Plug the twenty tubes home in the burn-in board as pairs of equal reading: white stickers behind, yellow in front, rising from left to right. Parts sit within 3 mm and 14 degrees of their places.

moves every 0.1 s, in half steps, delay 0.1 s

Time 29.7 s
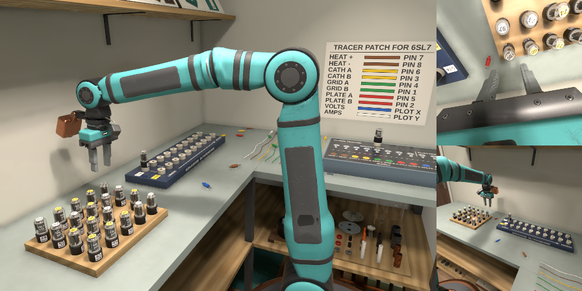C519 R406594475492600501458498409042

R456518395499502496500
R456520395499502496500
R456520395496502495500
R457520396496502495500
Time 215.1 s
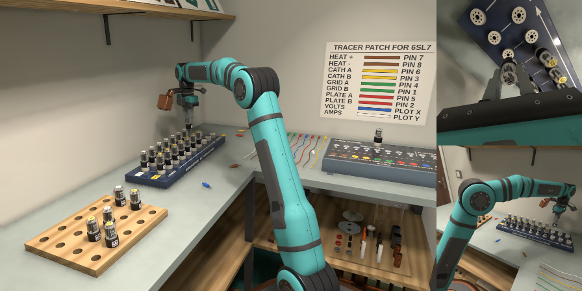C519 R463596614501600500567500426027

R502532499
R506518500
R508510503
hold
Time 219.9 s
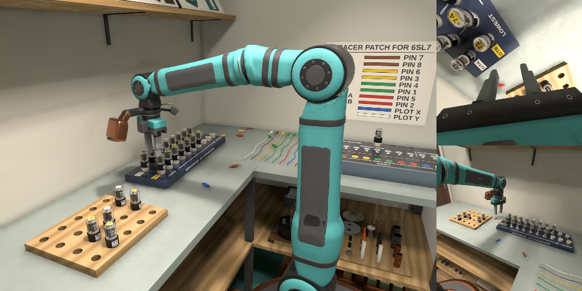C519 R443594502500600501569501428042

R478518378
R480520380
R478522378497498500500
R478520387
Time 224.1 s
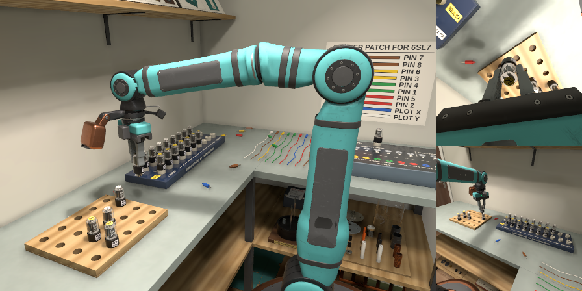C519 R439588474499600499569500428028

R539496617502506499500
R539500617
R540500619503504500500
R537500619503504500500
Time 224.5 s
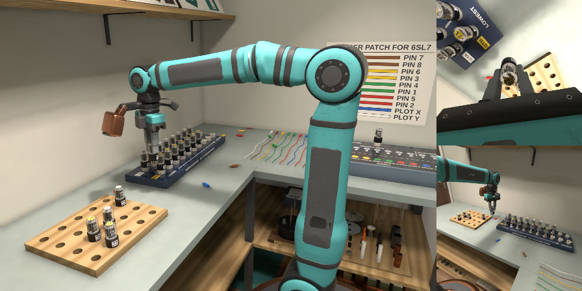C519 R446587496499600499567500426028

R537500619502506499500
R539500617502506499500
R539500617502506499500
R539500617
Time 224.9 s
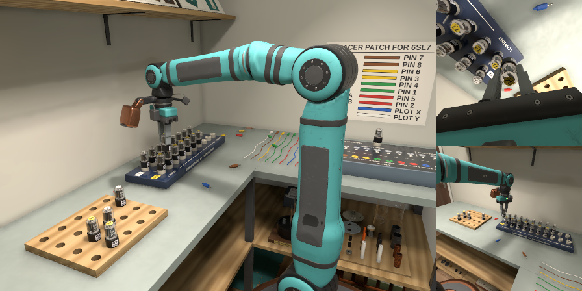C519 R452587519499600499564500423028

R539498617503504497500
R539500617503506497500
R539498617503506500500
R539500617503506500500
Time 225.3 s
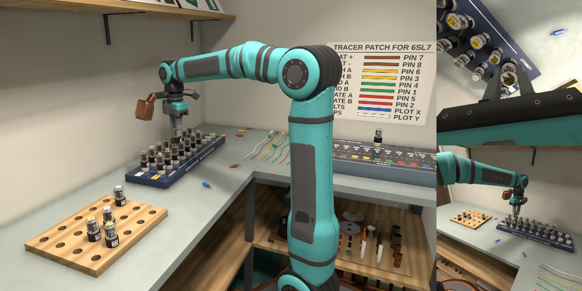C519 R459587542500600499562499421028

R539500617502504499500
R536500617502504499500
R536500617502504499500
R538498616502506499500
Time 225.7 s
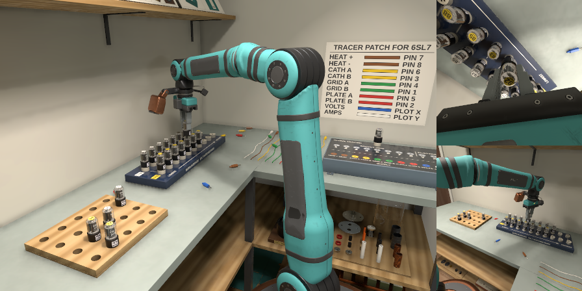C519 R466587564500600499559500419028

R540498616502506499500
R539500617
R538500616503504500500
R538500616503506500500
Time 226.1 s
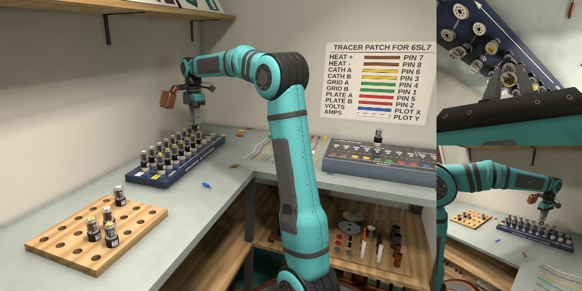C519 R474587587500600499557499418028

R537498609
R526498578500504500500
R514496541
hold
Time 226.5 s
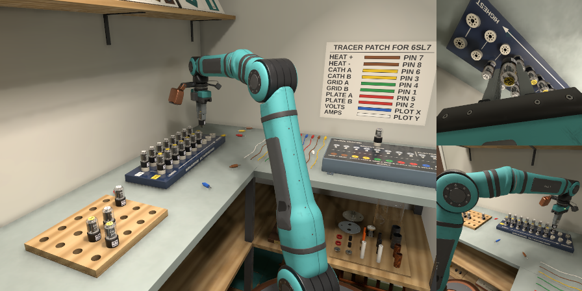C519 R479587606499600499554500416028

R503496500
hold
hold
R503528503
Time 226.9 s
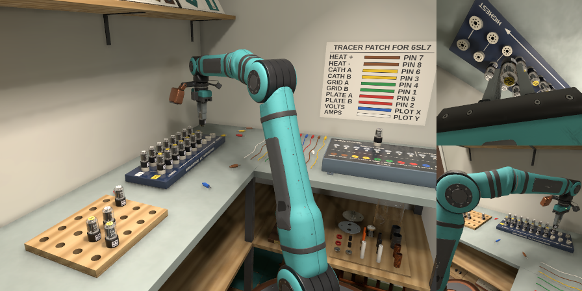C519 R479587606500600500554500416028

R504558505
R504576507
R502566506
R501548502
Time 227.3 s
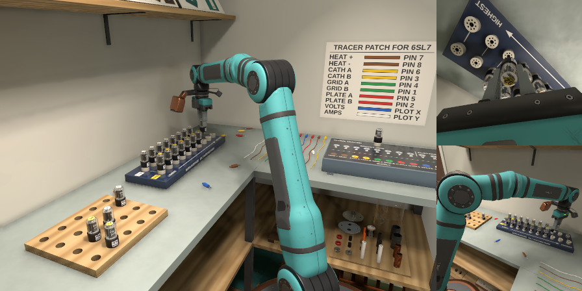C519 R480598608500600499554500416027

R502532499
R504518499
R508510501
hold
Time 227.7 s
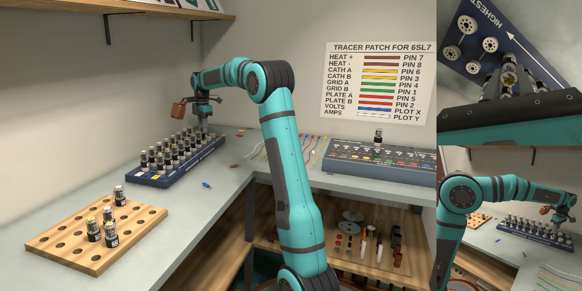C519 R480604608500600500554500416028

hold
hold
hold
R502502496
R499502496
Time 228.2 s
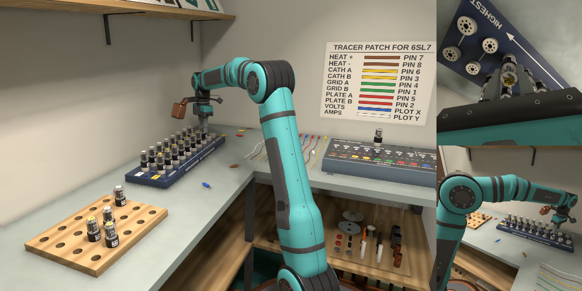C519 R480604608499600499554500416028

R498502494
R498502494
R498502494
hold
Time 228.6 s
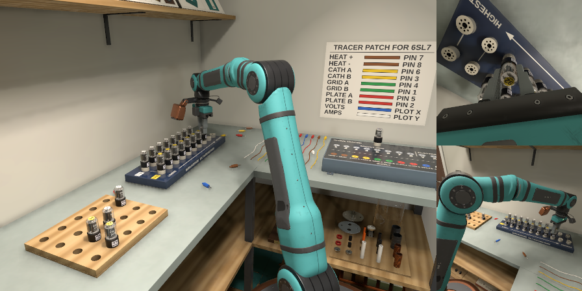C519 R480605608500600500554500416028

hold
R502506499
R503518500
R504526502
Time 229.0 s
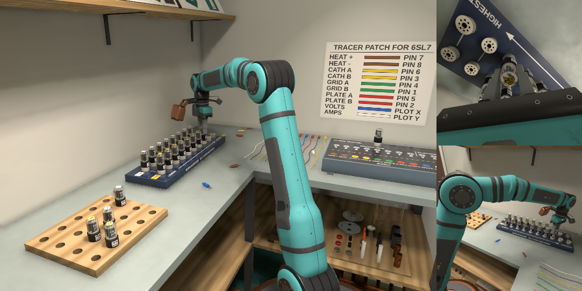C519 R480606608500600500554500416028

R503522500
R502520499
R502518499
R502506499
R502496499
R502492499
hold
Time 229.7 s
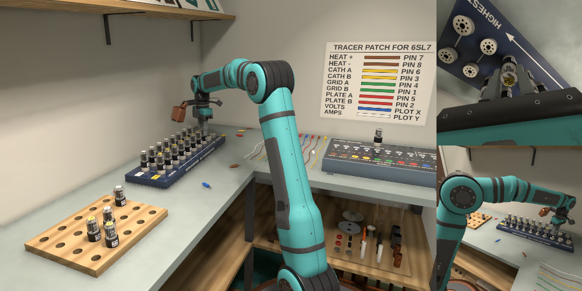C519 R480608608500600500554500416028

hold
R502496499500500500510
R502498499500500500514
R502498499
R502494499
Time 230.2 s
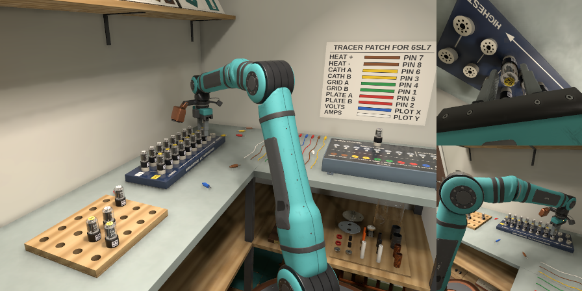C519 R480608608500600500554500416042

R502474499
R502452499
R502430499
R499424490
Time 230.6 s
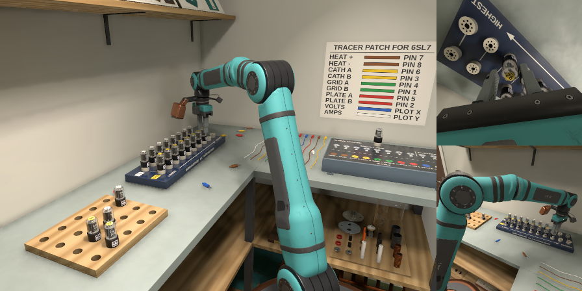C519 R480602608500600500554500416042

R486442454500498500500
R473470412500496500500
R465490384500494500500
R463496378500492500500
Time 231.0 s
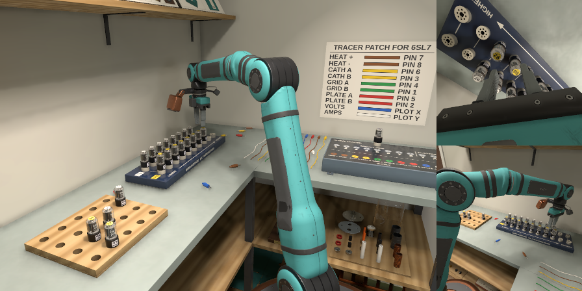C519 R476594598500600500555500417042

R463496381500492500500
R463498381500492500500
R463498381498494501500
R461498380498494501500
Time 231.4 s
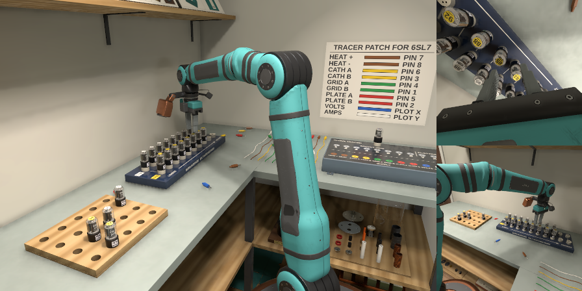C519 R469594575501600500559500420042

R461496380498492501500
R463496378498492501500
R464496380498492501500
R463498381498494501500
